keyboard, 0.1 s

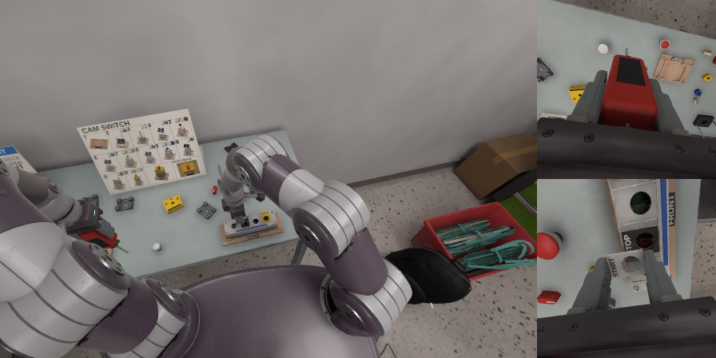R -111 804 389, 0 100 1, 24 1 -97, 41. L -466 618 239, -1 100 1, -96 0 -26, 46. Base. Camera 891, 0 82 57, 100 0 0

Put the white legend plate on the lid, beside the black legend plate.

R> a5 f1 s7 x10 L> x10
